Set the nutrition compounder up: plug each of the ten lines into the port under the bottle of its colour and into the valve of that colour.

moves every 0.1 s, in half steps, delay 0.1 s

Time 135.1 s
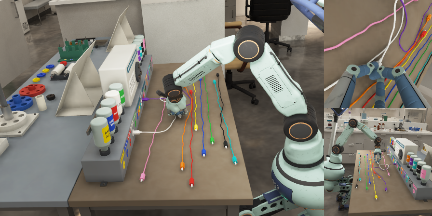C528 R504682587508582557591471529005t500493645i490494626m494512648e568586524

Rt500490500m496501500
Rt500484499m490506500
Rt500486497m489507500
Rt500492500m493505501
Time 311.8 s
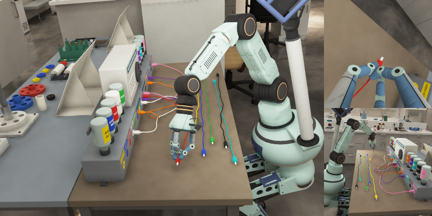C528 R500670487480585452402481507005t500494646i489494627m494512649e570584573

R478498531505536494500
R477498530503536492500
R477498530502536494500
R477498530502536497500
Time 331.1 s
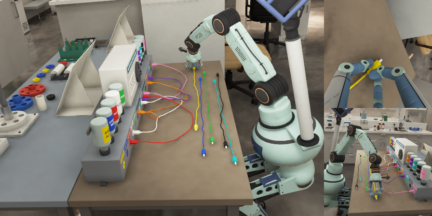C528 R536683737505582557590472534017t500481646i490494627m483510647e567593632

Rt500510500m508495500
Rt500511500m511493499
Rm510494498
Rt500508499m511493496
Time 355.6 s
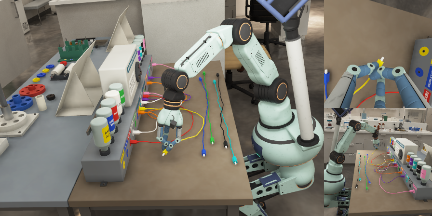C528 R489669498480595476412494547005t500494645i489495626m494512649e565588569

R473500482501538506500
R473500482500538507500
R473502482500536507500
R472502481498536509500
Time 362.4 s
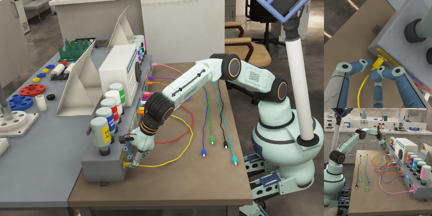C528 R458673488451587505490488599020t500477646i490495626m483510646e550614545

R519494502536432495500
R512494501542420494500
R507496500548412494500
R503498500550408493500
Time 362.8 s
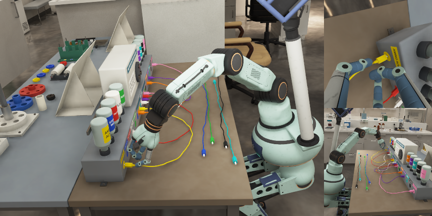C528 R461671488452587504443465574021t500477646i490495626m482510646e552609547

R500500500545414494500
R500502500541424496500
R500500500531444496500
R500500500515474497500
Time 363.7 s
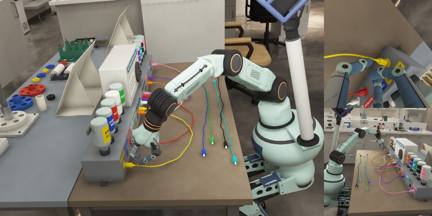C528 R461671488454589504412454507020t500478647i490495626m482510646e552610547

R498504499m501500469
R498506499t500511498
R497506498t500504499i506503498m496502496
R497506498t500503499m497501497
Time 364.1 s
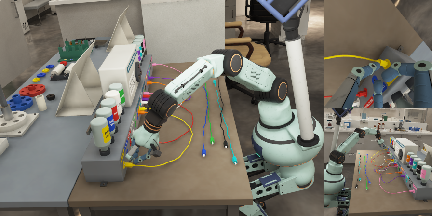C528 R461672488453588504412453508008t500497647i514508609m486509612e552610547

R500506497m498501497
hold
R498502499
R494500501m500500499
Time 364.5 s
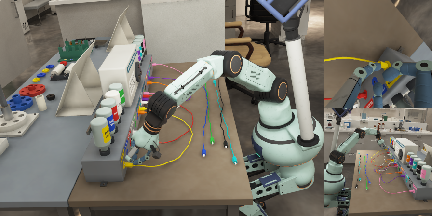C528 R461673487453588504412453508009t500500647i516509609m483510609e551611546

R490500503
R490498503
R490496503
R490496503
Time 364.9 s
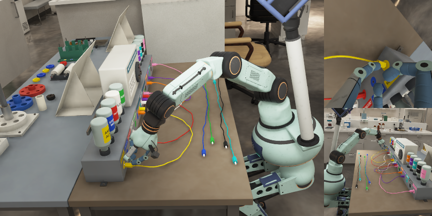C528 R459673488453588504412453508011t500498648i516509609m483510608e551612546

R489496504
R485494503t500505498
R483494502t500507497
R482498501
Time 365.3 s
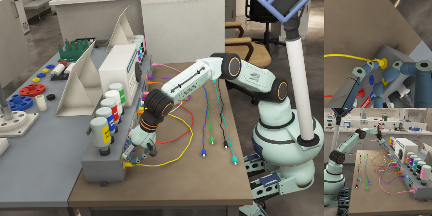C528 R458671488454589503412454508014t500493650i516509609m483510608e550613546

R480500503t500510495
R483502502t500511494
R483502502t500512494
R482502504
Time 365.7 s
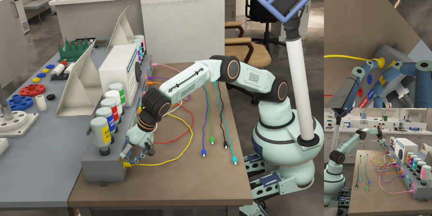C528 R457671488454589503412454508015t500491651i516509609m483510608e549615545

R480502503t500514493
Rt500518491
R483504502t500521490
R482502504t500522489
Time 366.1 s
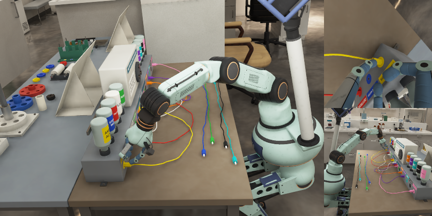C528 R456670488455589504411455507017t500489652i516509609m483510608e548617544

R480502503t500523488
Rt500525486
R480504503501500506500t500527485
R479506504t500528483
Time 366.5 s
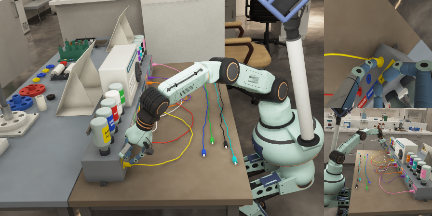C528 R456670488455589504411455507017t500489652i516509609m483510608e548617544

R490510503t500530482
R513516500
R523508500t500527482
R516488499t500523483
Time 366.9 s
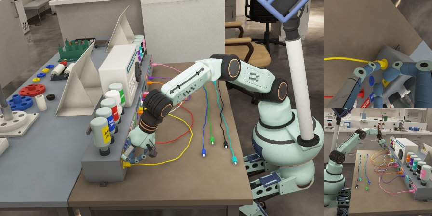C528 R459673488454589504412454507013t500505644i516509609m483510608e549614545

R511482499t500497502
Rt500489509
Rt500485511
Rt500488508
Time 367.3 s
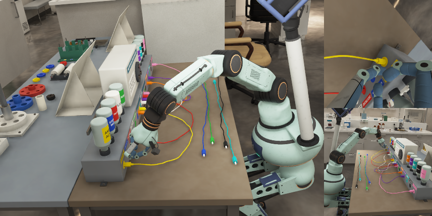C528 R460670488453588504412453507016t500510641i516509609m483510608e552611546

hold
Rt500501497i491495503m509495503
Rt500491501
Rt500482504i491495503m509495503
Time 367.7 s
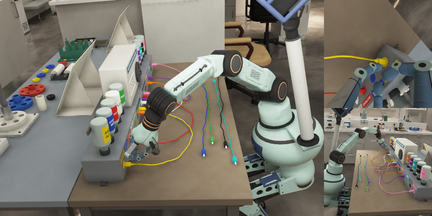C528 R460670488453588504412453507005t500503644i513507611m487508610e552611546

Rt500483503i490495502m510494502
Rt500484502i490495501m509494502
Rt500492499i489495501m508496503
Rt500498498i489496501m507498504
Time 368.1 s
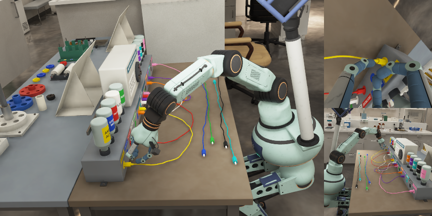C528 R460670488453588504412453507006t500483648i508502617m492502617e552611546

Rt500503497i488497501m506500504
Rt500504496i488497500m506501505
Rt500505496i488497500m504501505
Rt500505496i488496500m503502505
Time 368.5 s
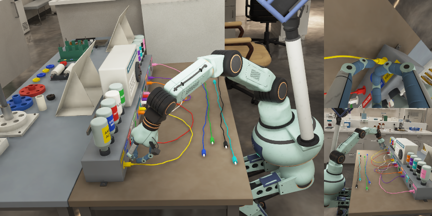C528 R460670488453588504412453507003t500483644i503499628m492501628e552611546

Ri488496499m502503506
Ri488496496m502503506
R502492501t500501499m502503506
R508478503497498500500m500502505
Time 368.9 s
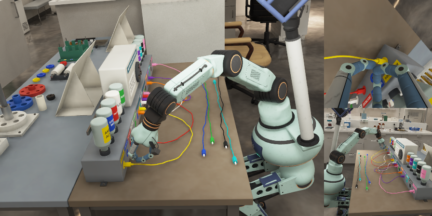C528 R460670488453588504412453507004t500485642i498497633m489504636e552611546

R514468511497500500500i496499497m497502506
R519468527498504499500m495502506
R523476545500506497500m495503505
R526482565501510496500
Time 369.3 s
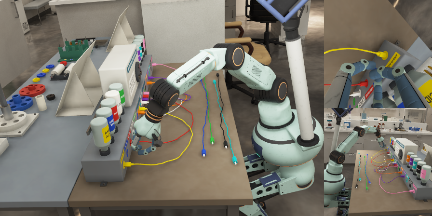C528 R464664492453588503412453509012t500487641i490494627m485508645e554605550

R529490580502514494500
R531496592502518494500
R530498596501520496500
R531498602501522496500
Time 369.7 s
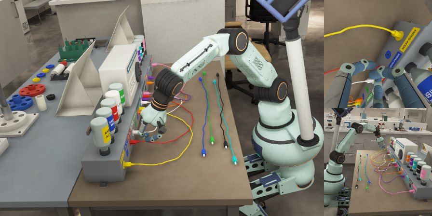C528 R470662510456590508412456518013t500487641i490494627m484509646e560594561

R529500603498524496500t500500501
R527502599497526498500
R529502600498530499500
R526502601497532500500t500499500
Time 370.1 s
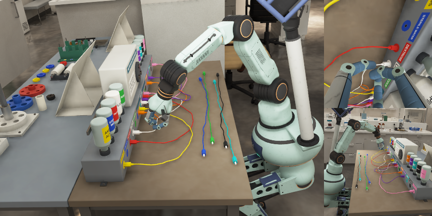C528 R477662532460590514417457535013t500487642i490494627m484509646e567585573

R524502604496532502500
R521502601496534502500
R521502601495536504500t500500501
R517502596495536504500t500500501
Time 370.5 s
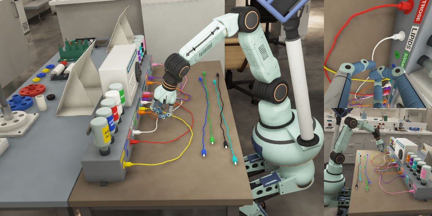C528 R482663552462590520427458554014t500486642i490494627m483509646e575579583

R514502597495536506500
R512502593495536506500
R512502590497536508500
R510502586497536508500t500499500
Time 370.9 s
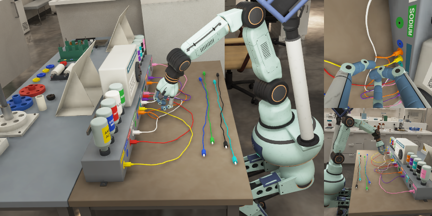C528 R485663575465590526449458575014t500486643i490494627m483509646e582576588

R510502586496536509500t500499501
R510502586496536509500t500499501
R511502584497536510500t500499501
R514502581497536510500
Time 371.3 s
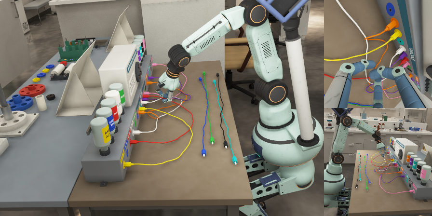C528 R488664592466589532470458586014t500485644i490494627m483509646e587575590

R520502583498536509500
R524502581498534509500t500499501
R528502579497534510500t500498501
R529502578497536510500t500498501
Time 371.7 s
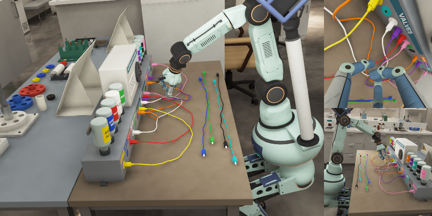C528 R493664612469587539500459591015t500484645i490494627m483509646e590574591

R532502577500536510500t500498501
R535502580500536510500
R537502576500534510500t500499501
R540502576500536510500
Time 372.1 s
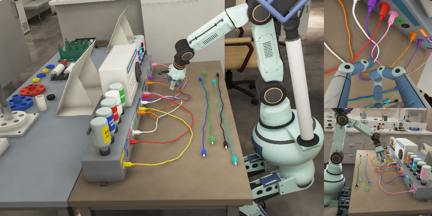C528 R500665629474585545528462588016t500482646i490494627m483509646e593573591

R543502576500536510500
R546500575500536510500
R550502573501536508500
R550502573503536510500
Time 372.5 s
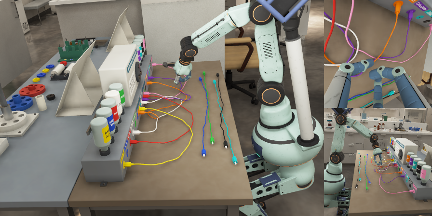C528 R510665645480584551553466578017t500481647i490494627m483509646e595573589

R551502575503536510500
R552502573503534510500
R552504573504534508500
R557506577502536507500
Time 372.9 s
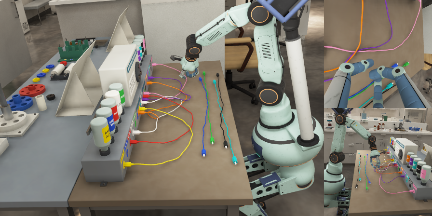C528 R520666659487582555572469563017t500481647i490494627m483509646e595573588

R556506578502536507500
R554506577504534505500
R550512569503532502500
R544520561502528501500
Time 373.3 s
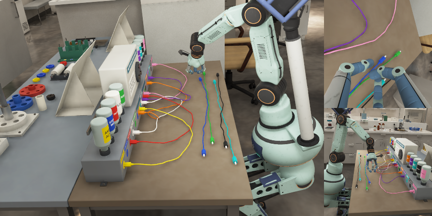C528 R532667676497581558587473542017t500481647i490494627m483509646e591574590

R533526546501520498500
R518534526498510496500
R507534510496504495500
R500520503
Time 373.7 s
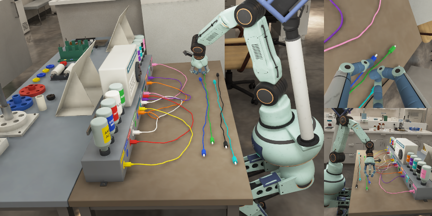C528 R540674686507582557592472528017t500481647i490494627m483509646e585575595

hold
hold
hold
R503508510498486499500
R505520519498474499500
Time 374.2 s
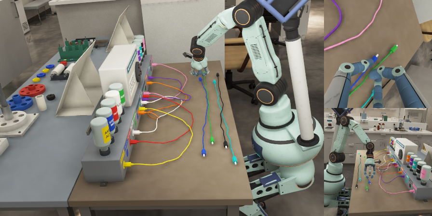C528 R540675686508582557592471528017t500481647i490494627m483509646e583576597

R507528518500472500500
R504530508500476500500
R502526501500486500500
R500520500
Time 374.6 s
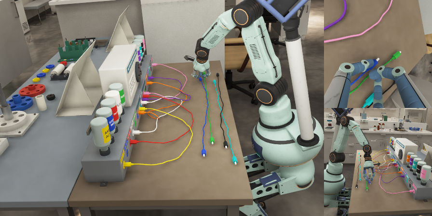C528 R541680689499582557586471543017t500481647i490494627m483509646e583576598

hold
hold
hold
Rt500511500m511494499
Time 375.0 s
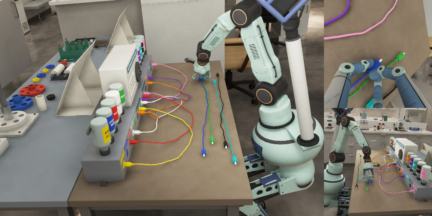C528 R541683689497582557584471546017t500481647i490494627m483509646e582577599

hold
hold
Rt500508498m510493497
Rt500511496m514488494
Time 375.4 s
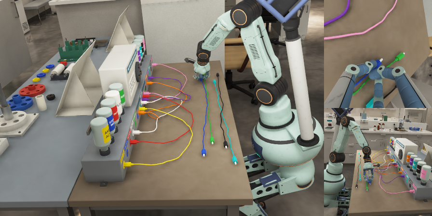C528 R541683689497582557584471546008t500488648i490494627m489508648e582577599

Rt500513494
Rt500514493
Rt500514492
Rt500513492
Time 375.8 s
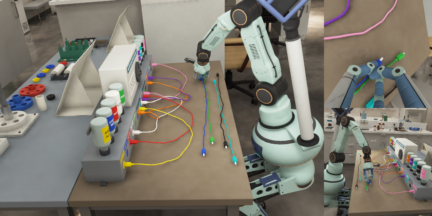C528 R541683689497582557584471546005t500492647i490494627m492510649e582577599

hold
hold
hold
R500488500502500501500
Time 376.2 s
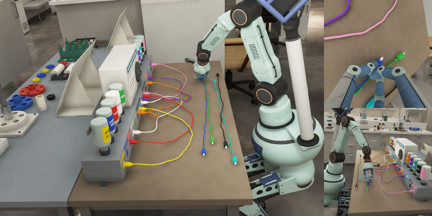C528 R541683689497582557584471546005t500493646i490494627m493511649e582577599

R500472500505500504500
R496458495507498508500
R490454487507494508500
R475456471507488508500
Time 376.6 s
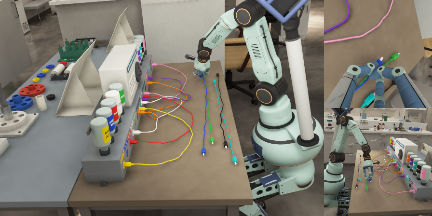C528 R540676689493580560584473546005t500493646i490494627m493511649e585575596

R458468453504484505500
R442478438500478503500
R434488429499472502500
R430494421496470502500
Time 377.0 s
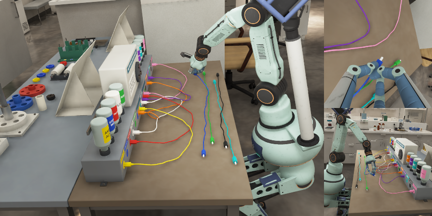C528 R530670678482578560578474557005t500493646i490494627m493511649e591574589

R429498418494470501500
R428500417494470501500
R430500414494468501500
R433500410494468501500
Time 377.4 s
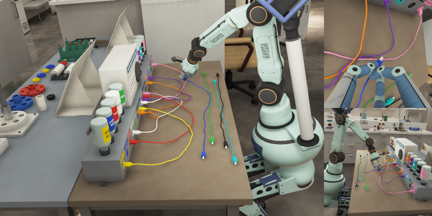C528 R516669663471579554566476571005t500493646i490494627m493511649e595573588

R438500410494468501500
R441500407494468501500
R446500406494470501500
R447500401493468500500
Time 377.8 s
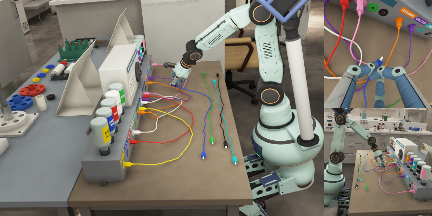C528 R501669641459581542545478586005t500493646i490494627m493511649e596573589

R451500402494470498500
R457500402496470499500
R459500396494468501500
R466500396493470500500
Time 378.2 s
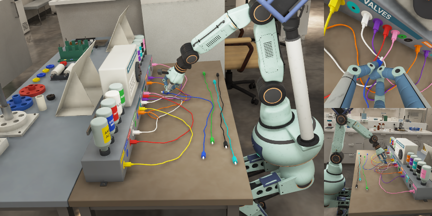C528 R491668619452582529525481595005t500493646i490494627m493511649e595573590

R469500396493470500500
R472500395493470500500
R475502395493472500500
R472504395496474499500
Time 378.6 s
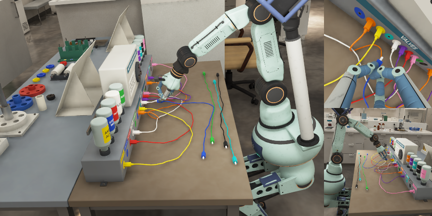C528 R484668596447584515504485599005t500493646i490494627m493511649e593573591

R469506406496476499500
R459512428496482499500
R451518452496490499500
R450524477498496499500
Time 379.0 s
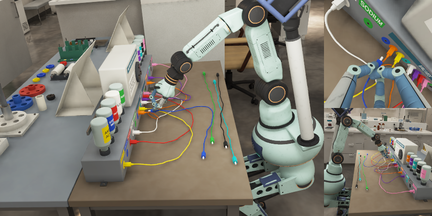C528 R476670578447584505489487599005t500493646i490494627m493511649e585575590

R456522494
R473512502500500500500
hold
hold
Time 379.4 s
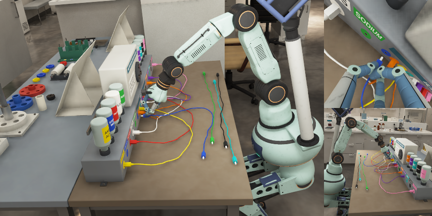C528 R468674577447585504488487598005t500493646i490494627m493511649e576579588

hold
hold
R496500499500502500500
R493500500500506497500
R491500498500506497500
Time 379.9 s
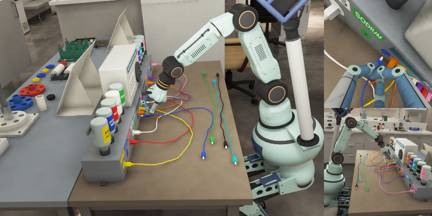C528 R468674577447585505489488599005t500493646i490494627m493511649e576579588

R488498499500506500500
R490500500501506498500
R490500500500506497500
R490500500
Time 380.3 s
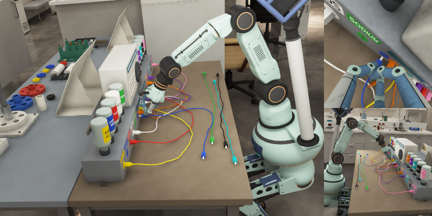C528 R466674577449586507493488599005t500493646i490494627m493511649e573580588

R492500501499502502500
R496502502501502508500
R500504500502500514500
R499500502500490503500
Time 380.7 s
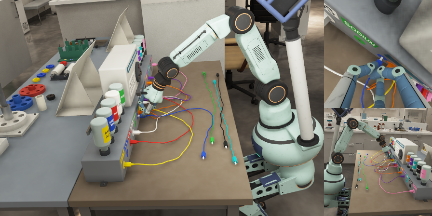C528 R464674577448585508495488599005t500493646i490494627m493511649e572580587

R496496505500486487500
R493494502499498482500
R491494496498512483500
R495500494501518496500
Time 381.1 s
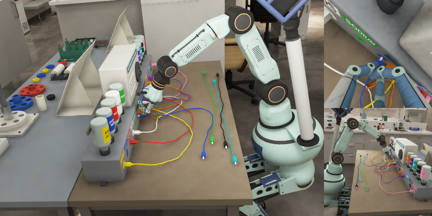C528 R464673577451587506490488599005t500493646i490494627m493511649e571581588

R498504493501516511500
R500504497501504516500
R498502503501490511500
R494502505500490503500
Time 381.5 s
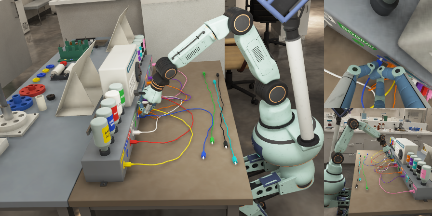C528 R464673576450586510500488599005t500493646i490494627m493511649e571581587

R490500503498496496500
R489500501499498494500
R490500500501500496500
R491502498500500500500
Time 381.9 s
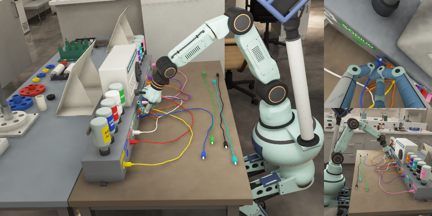C528 R463673577450586508495488599005t500493646i490494627m493511649e570581587

hold
R497502500500500503500
R499502502
R500502500
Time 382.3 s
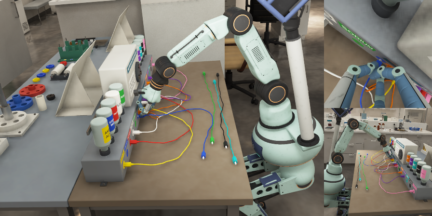C528 R463673577450586508495488599005t500493646i490494627m493511649e570582587

hold
hold
hold
Rt500484499m492505501
Rt500487497m488507500
